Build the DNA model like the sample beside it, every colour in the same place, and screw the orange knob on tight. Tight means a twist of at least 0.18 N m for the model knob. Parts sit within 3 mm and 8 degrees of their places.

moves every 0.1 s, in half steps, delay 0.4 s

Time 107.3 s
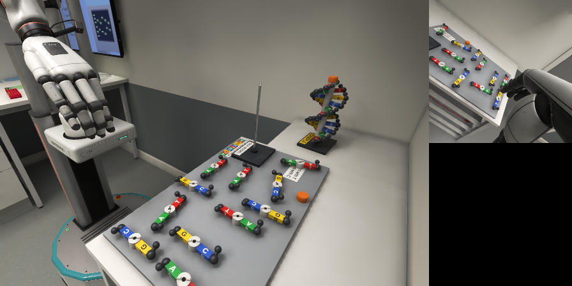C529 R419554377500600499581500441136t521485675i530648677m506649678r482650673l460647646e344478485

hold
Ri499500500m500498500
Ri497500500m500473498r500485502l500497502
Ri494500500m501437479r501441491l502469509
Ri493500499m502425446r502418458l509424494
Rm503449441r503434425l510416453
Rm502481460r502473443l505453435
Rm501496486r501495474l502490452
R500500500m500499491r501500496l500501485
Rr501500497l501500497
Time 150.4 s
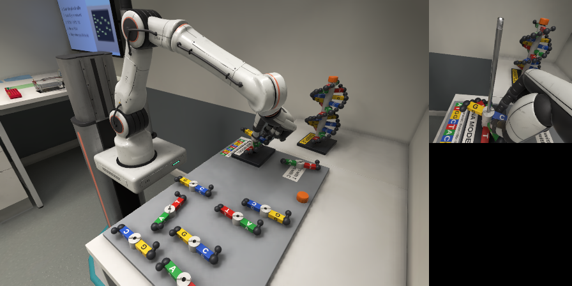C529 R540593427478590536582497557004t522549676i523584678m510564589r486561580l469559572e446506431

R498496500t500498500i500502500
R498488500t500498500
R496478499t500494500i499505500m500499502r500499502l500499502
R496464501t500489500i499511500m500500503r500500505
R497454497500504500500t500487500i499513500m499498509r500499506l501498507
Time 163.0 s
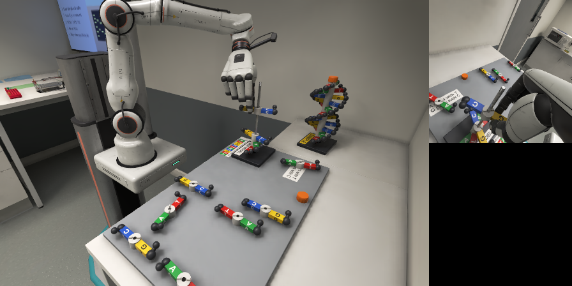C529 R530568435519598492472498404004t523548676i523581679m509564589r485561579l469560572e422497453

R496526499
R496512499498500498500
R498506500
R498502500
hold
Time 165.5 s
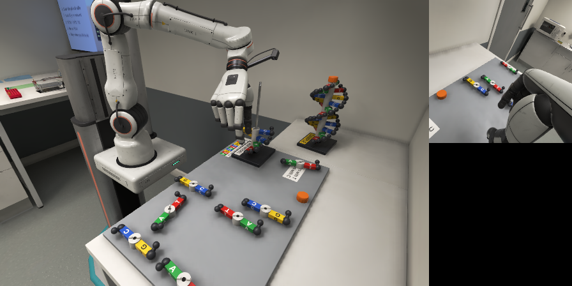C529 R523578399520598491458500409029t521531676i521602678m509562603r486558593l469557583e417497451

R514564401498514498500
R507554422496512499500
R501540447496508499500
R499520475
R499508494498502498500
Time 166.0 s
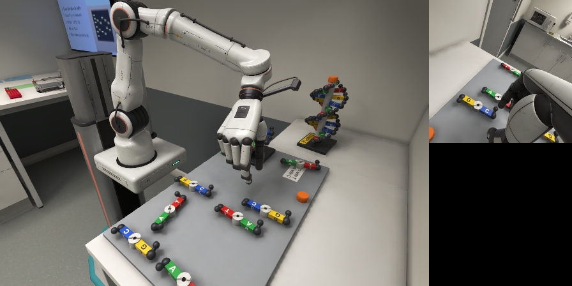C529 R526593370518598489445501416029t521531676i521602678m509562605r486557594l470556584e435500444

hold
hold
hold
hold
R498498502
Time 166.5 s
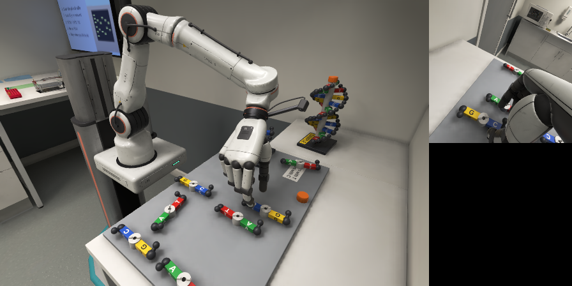C529 R527600360518597487441501419029t521532676i521602678m509562605r486557594l470556584e442503438

hold
R498498502
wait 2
R500516502t500504500i500495500
R503532503
R502540500t500504500i500495500
R500534500t500503500i500495500
R498524500t500503500i500495500
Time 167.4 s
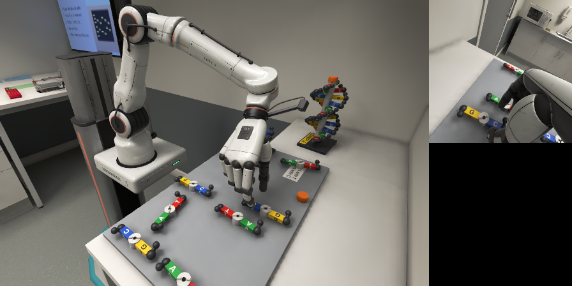C529 R527600360519597487441500419029t521532676i521601678m509562605r486557594l470556584e442503438

R498514502t500503500i500495500
R496506501t500504500i500495500
Rt500504500i500495500
Rt500504500i500494500
R498498500t500504500i501494500
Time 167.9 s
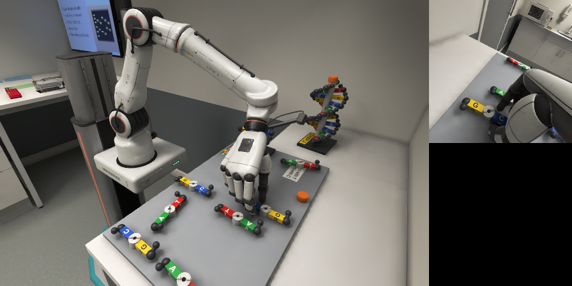C529 R528609360518597487441500419019t521538676i522593678m509562605r486557594l470556584e446504437

Rt500504500i501494500
Rt500504500i501494500
Rt500504500i501494500
Rt500503499i500496498
Rt501509497i501490496m500500497r500500497l500500498
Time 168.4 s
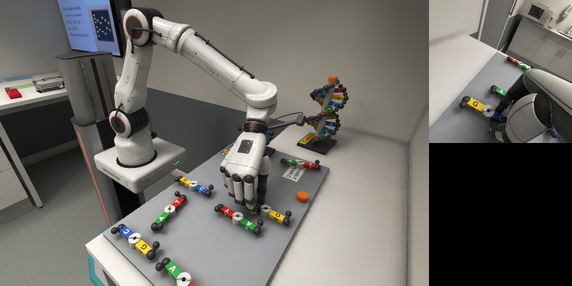C529 R528610360518597487441500419008t522544676i523584678m509562605r486557594l470556584e446504437

R498490500t501516495i502485494m500499495r500500496l501500496
R498480500t502517495i503484494r500500496l501501496
R498460502i503483494m500500495r500500496l501501496
R499442506500498500500m500500495r500500496l501501497
R499420534500486500500m500500496r500501496l500501497
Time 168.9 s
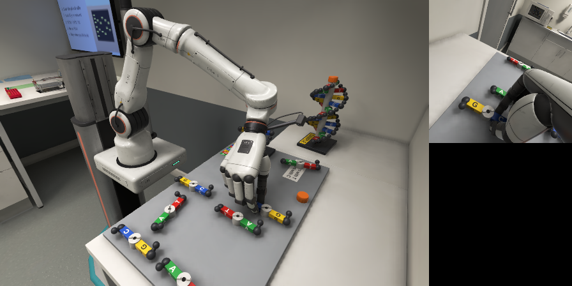C529 R528610360518597487441500419004t521546676i523581678m509562604r486557592l470556583e446504437

R500408566500474500500t502517495m500500496r500501496l500501497
R498406584500468500500m500500496r500501496l500501497
R499410588500466500500m500500496r500501496l500501497
R500410586502468500500m500500496r499501497l500501497
R500410586502468500500
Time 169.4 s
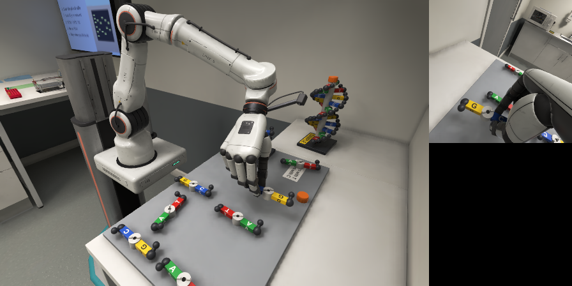C529 R528595365519597488447500415003t521546676i523580678m509562596r486558585l470557577e440502440

R500410586502466500500m500501498r499502498l500501499
R500410586502466500500
R500408586502466500500
R500408586502466500500
R500408586502466500500
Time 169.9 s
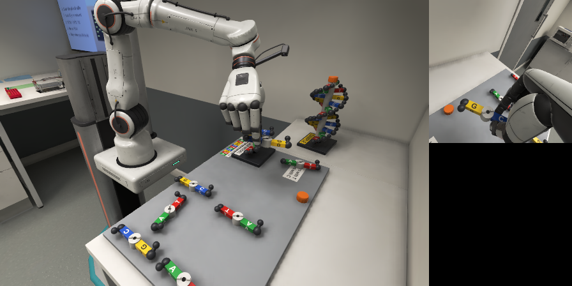C529 R529570389522597494475499403003t521547676i523580678m509562590r486559581l469559573e420497450

R500408586502466500500
R502408586502466498500
R501414580504468499500
R500430566504474501500
R500450545502482500500
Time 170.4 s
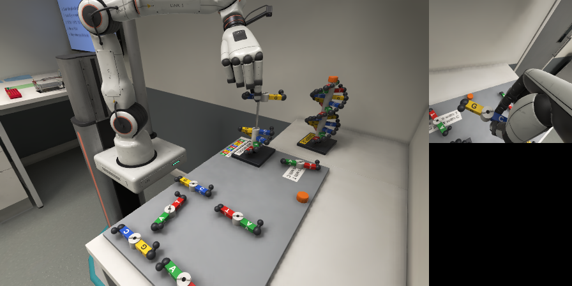C529 R529546413522598500506499400004t521547676i523580678m509563590r485560580l469560572e407497452

R501476523502490500500
R501492506
hold
Rt503517495i502484494m500501499r500501499
hold
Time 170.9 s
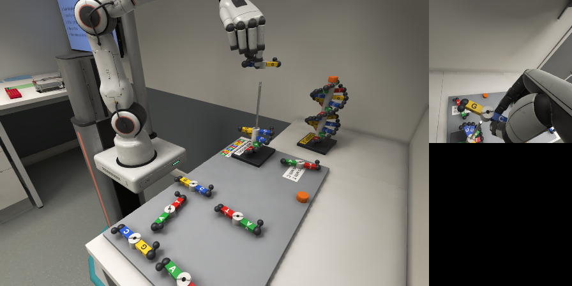C529 R530527431521598505528499404004t521547676i523580678m509563590r485560580l469560572e404497451

R498498500500500498500
R498514498
R499540494502498498500
R499552494
R499544496500500500500
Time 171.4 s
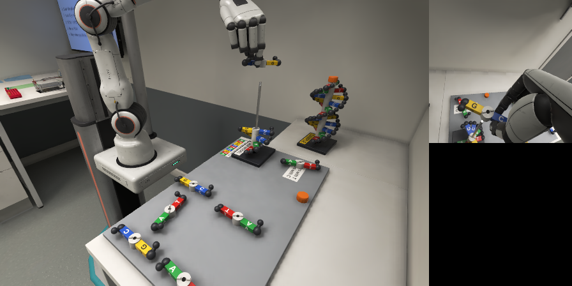C529 R530527431521598507529500404004t521547676i523580678m510564589r486561579l469560572e404497451

R498528498
R498518498500500502500
R498514500
R498514500
R498510500
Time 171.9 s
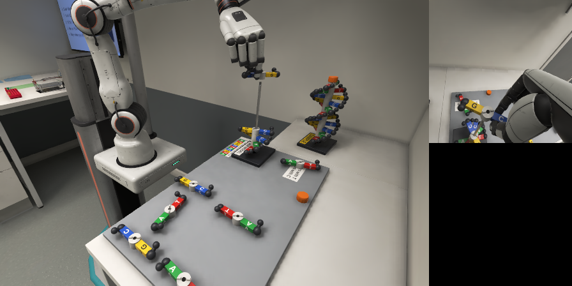C529 R530537430521597507529501404004t521547676i523580678m510564589r486561579l469560572e401498451

R498504498
hold
hold
hold
hold
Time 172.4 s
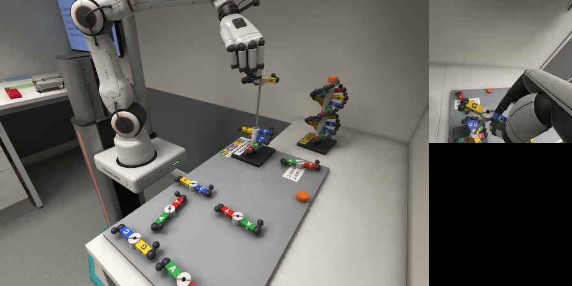C529 R530541430521598507529501404004t521547676i523580678m510564589r486561579l469560572e401498451

hold
R498498498
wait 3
R497500497
R497502497498498500500
R496506499
R496512499500500498500
R498514498
R498516498500500498500
R498524500501500496500
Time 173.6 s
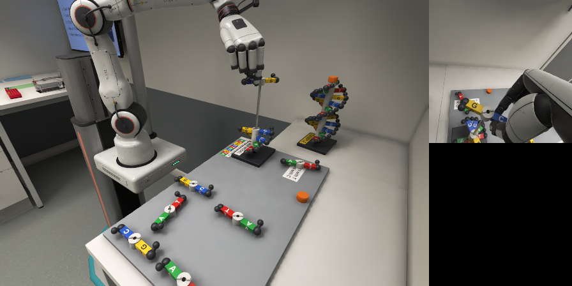C529 R530542430520598507530500405004t521547676i523580678m510564589r486561579l469560572e401498451

R496534499
R497550497t504517495i503485495
R498562498500502498500
R498566498
R496566499
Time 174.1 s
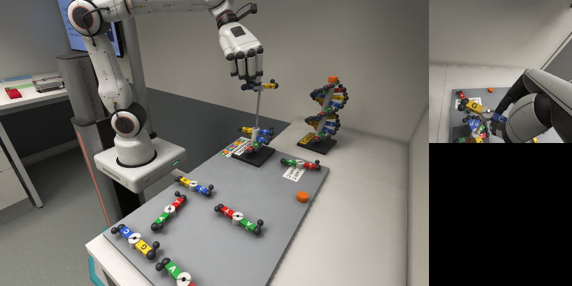C529 R530547430523597507530500405004t521547676i523580678m510564589r486561579l469560572e399498451

R498566498
R498568498
R498568498
R497564497
R496544499500500498500
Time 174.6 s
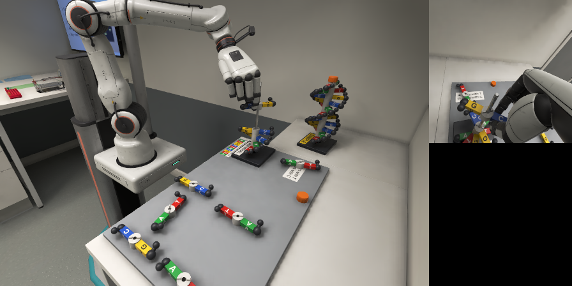C529 R530565430523597507530500405004t522547676i524580678m510564589r486561579l469560572e397498451

R496526499503500497500
R498514498503500497500
R498508498500500498500
hold
hold
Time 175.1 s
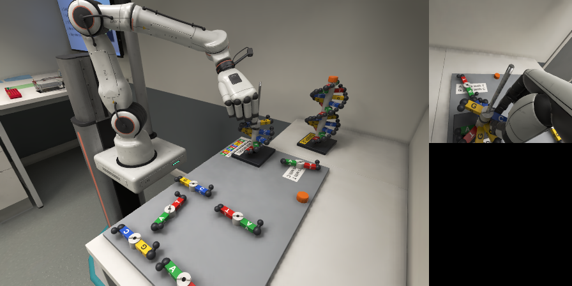C529 R530580430524597508530500405004t522547676i524580678m510564589r486561579l469560572e399498451

R498500498
hold
Rt503513497i501488496
Rt501504499i500496499
Rt500499500i500501500
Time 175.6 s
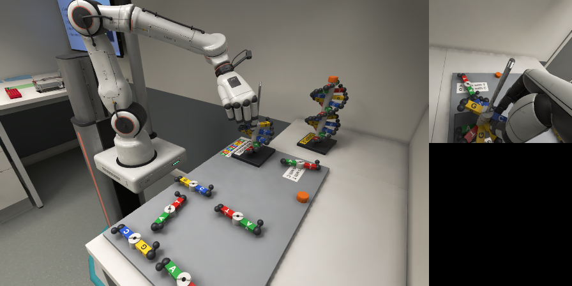C529 R530582430525596508530500405004t522547676i524580678m510564589r486561579l469560572e399498451

Ri500501500
R498496500t500499500i500502500
R498488500t500498500i500502500
R498478500t500494500i499507500m500499502r500499502l500499502
R498466498t500489500i499514500m500500503l500500504
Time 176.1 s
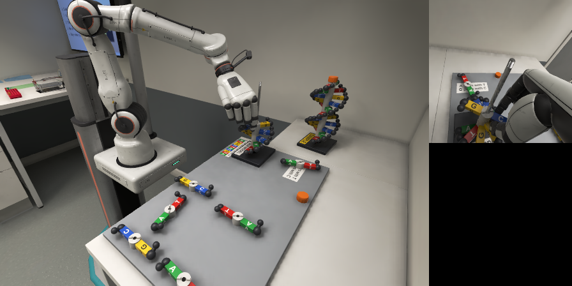C529 R530582430525596508530500405007t522545676i523582678m510564589r486561579l469560572e399498451

R495454493500502500500t500487500i499516500m499498509r500497508l500498505
R474450460500514500500t500492500m499499506r500498506l502497508
R453456424500528502500t500498500i499505499m500499509l501498505
R449478399499538504500m500500508r500500503
R457506388499544504500i499500500m500499505r500500503l500500503
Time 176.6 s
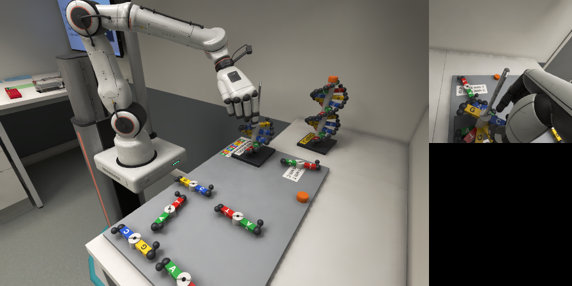C529 R530577430526596508530500405021t521536676i523593678m510564592r486560582l468559575e398498451

R468530383499546504500m500500503r500500503
R477544382497544503500r500500503
R480554385497544503500r500500503l501499501
R483560390497544503500l501499501
R485564390497544503500r500499502
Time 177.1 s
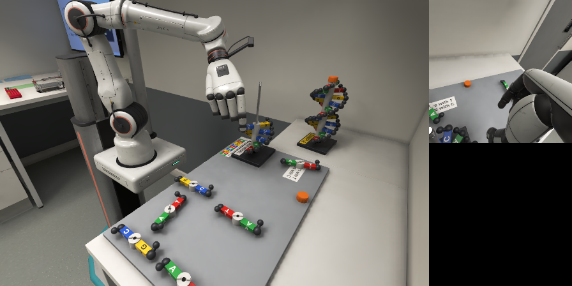C529 R519571406526597501500501400029t521531676i521602678m509561604r486558590l469556583e395499454

R485568390498544502500
R483568392496544501500
R478564397496542501500
R481550420498534502500
R484534443498524502500
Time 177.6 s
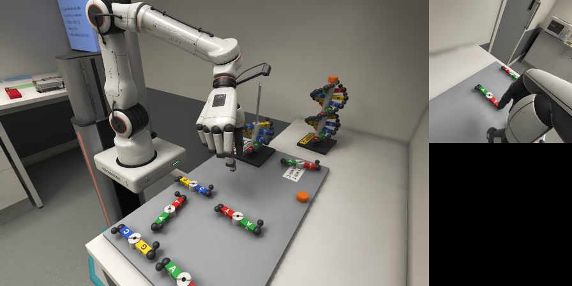C529 R513586376522597493461502408029t522531676i521601678m509562605r486557594l470555585e413497451

R490518471498512502500
hold
hold
hold
hold
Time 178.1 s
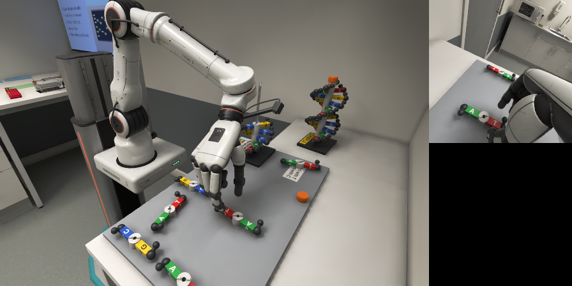C529 R508599354517598486435501424029t522532676i521601678m509562605r486557594l470555585e432499441

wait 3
R500498502
hold
hold
R498500500
R500508500t500504500i500495500
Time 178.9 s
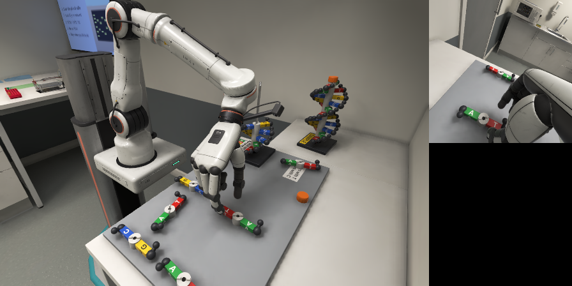C529 R508600354517597485435500424029t522531676i521601678m509562605r486557594l470555585e433500440

R502526500
R504536501t500504500i500495500
R502538500t500503500i500495500
R498530502t500503500i500494500
R498520502t500503500i500494500
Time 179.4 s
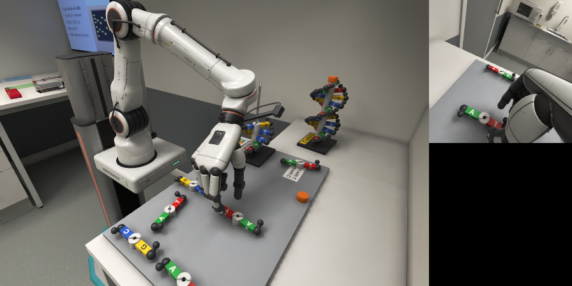C529 R509601354517597485435500424025t522534676i521599678m509562605r486557594l470555585e433500440

R498508502t499504500i500494500
Ri500494500
R498500500t500504500i501494500
Rt500504500i501494500
Rt500504500i500494500
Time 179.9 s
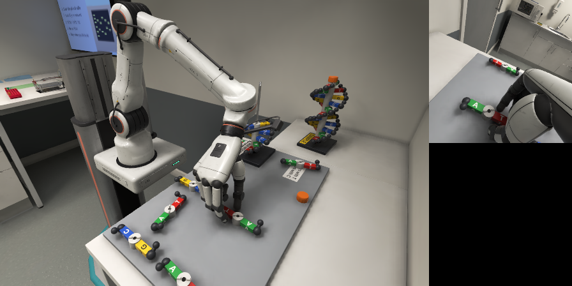C529 R509610354517597485435500424016t522539676i522591678m509562605r486557594l470555585e437501438

Rt500504500i500494500
Rt500501500i500498499
Rt500506498i501493497m500500499r500501499l500500499
Rt501513496i502487495m500500496r500500496l501500496
R498494500t502518495i503483494m500500495r500500496l501501496
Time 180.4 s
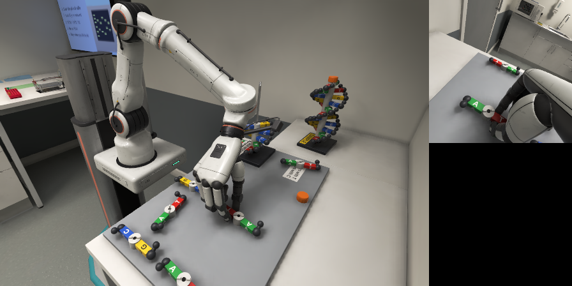C529 R509610354517597485435500424006t521544677i522582679m509562605r486557594l470555585e437501438

R498486500i503483494m500500495r500500496l501501496
R498470502m500500496r500500496l501501496
R498452502m500500496r500500496
R503432515500490500500m500500496r500501496l500501497
R511418541500470500500m500500496r500501496l500501497
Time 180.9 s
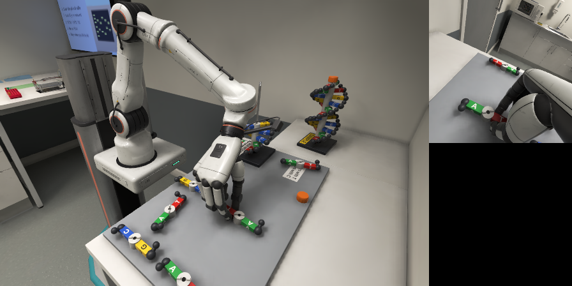C529 R509609354517597485435500424004t521546676i523580678m509562601r486557590l470556581e437501438

R516412565500454498500m500500496r500501496l500501497
R521412574500448498500m500500496r499501496l500501497
R523416573500448500500m500501496
R525416575500448500500r499502498l500501498
R525420575502448498500
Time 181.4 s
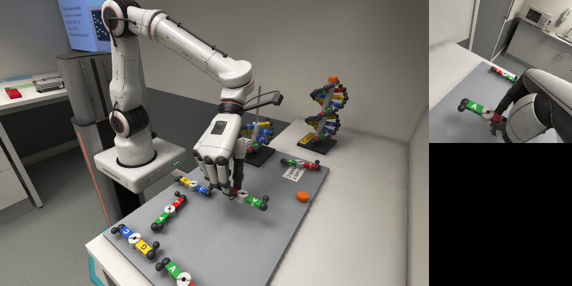C529 R511593360519597488447500415004t521546676i523580678m509562594r486558583l470558575e429499443

R524418577502448498500
R525418575502448498500t503516495m500501499r500502499
R526418577502448498500
R526418577502450498500
R528420580502450498500
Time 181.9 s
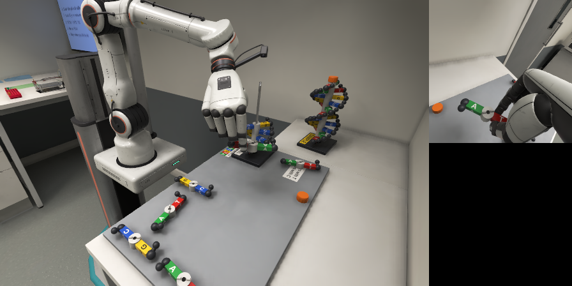C529 R518570381522597498493499400004t521546676i523580678m509564590r485560580l469559572e408497454

R526422579502448498500
R525422581502448498500
R525422583504448499500
R523426583504448499500
R521436574504454499500
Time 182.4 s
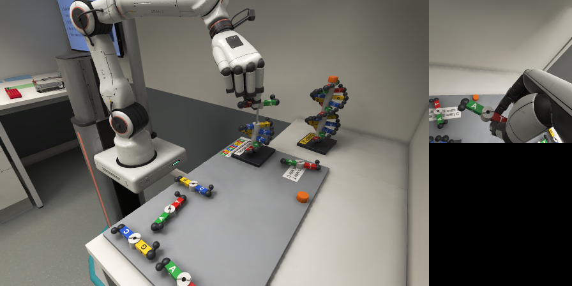C529 R526549403520598508539499408005t521546676i523580678m509565589r486561579l469559572e398498456

R514452556504466499500
R509472533505480497500
R503488513
R500498502502498498500
hold
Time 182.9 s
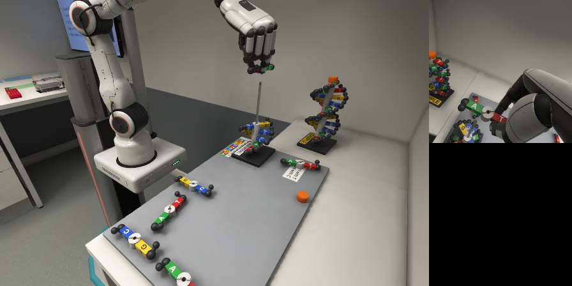C529 R532530424514598516576500434005t521546676i523580678m509565589r486561579l469559572e398498455

hold
hold
hold
R498500498
hold
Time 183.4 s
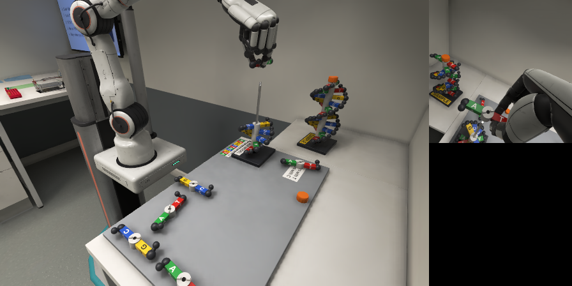C529 R533527427514597518579500439005t521546676i523580678m509565589r486561579l469559572e399498455

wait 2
R501524496500498502500
R501548494500496502500
R501550496498496502500
R498534500
R498522502498500502500
R498518500
R498514498
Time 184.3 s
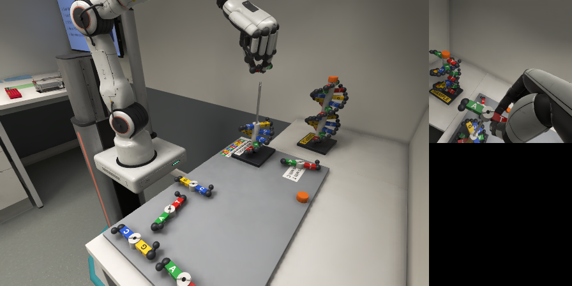C529 R533533427512598518580501440005t521546676i523580678m509565589r486561579l469559572e399498455

R498512500
R498506500
hold
hold
Rt504516495
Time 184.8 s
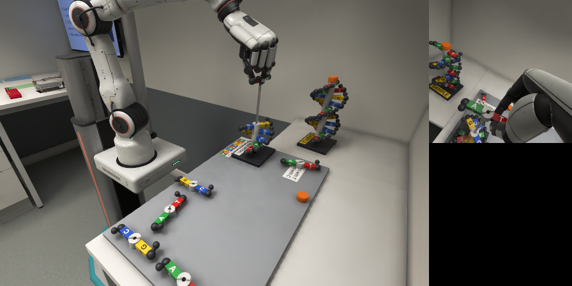C529 R533540427511598516581501441005t521546676i523580678m509565589r486561579l469559572e398498455

hold
R498500500
R498502500
R498508498
R498512498500500498500
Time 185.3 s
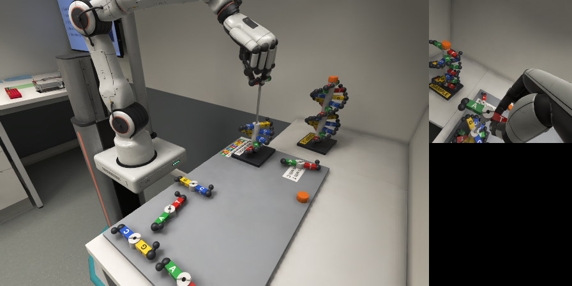C529 R533541427511598516581501441005t522546676i523580678m509565589r486561579l469559572e397498455

R498514498
R496516499502500498500
R498524498503500497500
R497536497505500497500
R498552500
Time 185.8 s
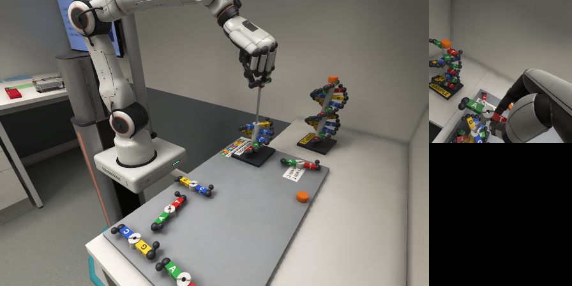C529 R533543427512598517581500441005t522546676i523580678m509565589r486561579l469559572e397498455

R498566500
R498574500
R498574498
R498572498
R498570500
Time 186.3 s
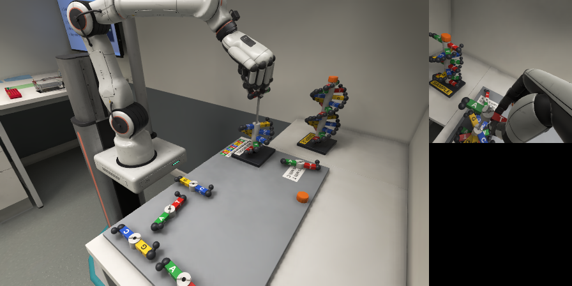C529 R533554427513597519581501441005t522546676i523580678m509565589r486561579l469559572e395499456

R496552499500502498500
R497528497503502497500
R497512497
R498508498
hold
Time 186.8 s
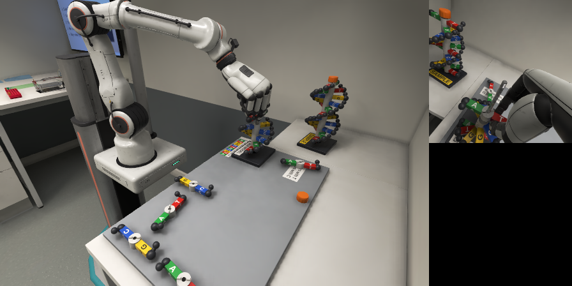C529 R533574427513597519581501441005t522546676i523580678m509565589r486561579l469559572e396499456

hold
hold
hold
Rt502513497i502488496
R498500500t500504499i500496499
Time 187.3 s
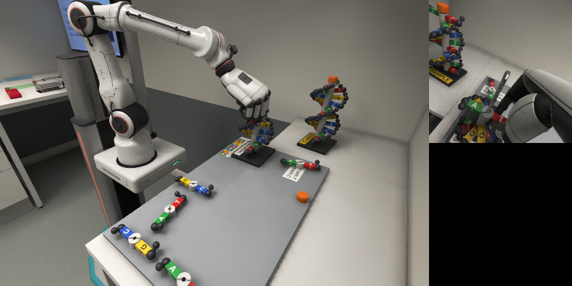C529 R533577427515597521581500441005t522546676i523579678m509565589r486561579l469559572e396499456

Rt500499500i500501500
R498496498t500499500i500501500
R498488498t500499500i500502500
R498478500t500498500
R498464500t500494500i499507500m500499502r500499502l500499502
R495456493500502500500t500489500i499515500m500501505
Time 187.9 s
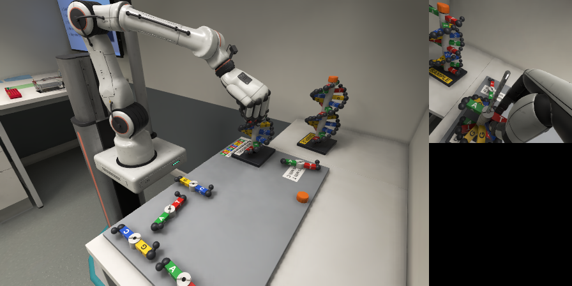C529 R533577427515597520581500441007t522545676i523581678m509565589r486561579l469559572e396499456

R477452456500518500500t500488500i499517500m500499507r500497508l500499506
R455460416500534502500t500493500m499498511r500498506l502496506
R444474393500544502500t499499500i499505500r500496506l501498507
R443494387500546502500m500500503r500498505l501499506
R443510385498548502500m500500503r500500503
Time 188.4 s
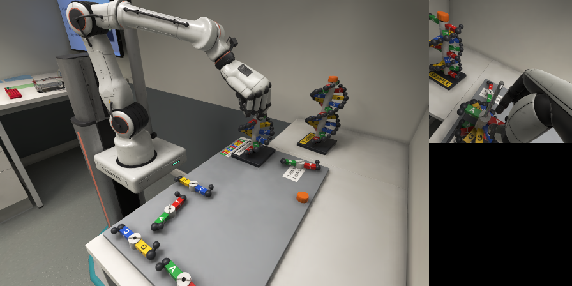C529 R533570426515597520580500440018t522537676i522589678m510564592r486560581l468558573e394499457

R445520388497548503500r500500503
R445528386497548503500m500500503r500501502l501500501
R449534388497548503500m500500502r500501502
R449540388495548503500l500500501
R450544391495548503500
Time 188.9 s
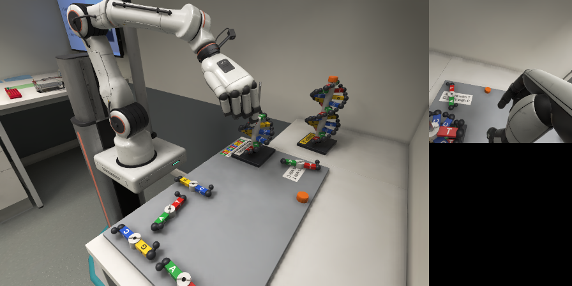C529 R519565399522597514552501414029t521532676i521601678m509562602r486556591l470556583e391500462

R450548391497548503500r500500501
R452552391497546503500
R452554393497546503500
R453554396497546503500
R454556394497548503500
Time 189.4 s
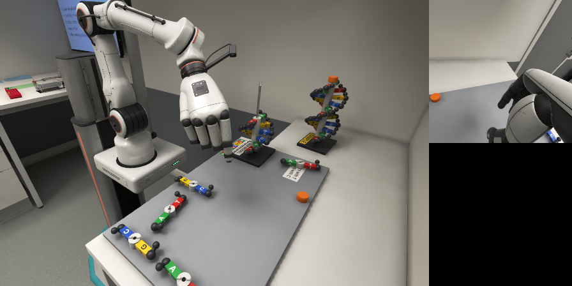C529 R504574369525597504510501401028t521532676i521601678m509562605r486557593l470556585e400499462

R454556394497548503500
R452554393497548503500
R453550398495546503500
R461540416496538501500
R469528434498530502500
